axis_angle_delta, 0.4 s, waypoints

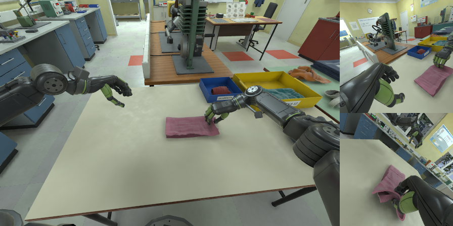R 574 -112 33, -6 28 -96, -18 94 29, 4, tips 16 40 122, 21 59 125, 4 59 125, -13 54 121, -28 56 109. L 478 258 208, 13 -48 -87, -97 11 -20, 42, tips 15 -18 125, 21 -75 126, 4 -75 125, -13 -76 122, -28 -78 109. Base. Head 10 44. Camera 104 15 528, 71 12 -70, 17 -98 0

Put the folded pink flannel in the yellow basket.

right position: -0.3 1.0 4.4; rotation: 0.98 0.18 0.00 5.6; gripper: 0.0; thumb: 0.1 1.2 -0.5; index: -0.1 -0.9 -0.3; middle: 0.1 -0.3 -0.2; ring: 0.0 0.0 0.0; little: 0.0 0.0 0.0
left position: 0.0 0.0 0.0; gripper: 4.2; thumb: 0.0 0.0 0.0; index: 0.0 0.0 0.0; middle: 0.0 0.0 0.0; ring: 0.0 0.0 0.0; little: 0.0 0.0 0.0
base: 0.0 0.0 0.0
head: 0.1 0.0
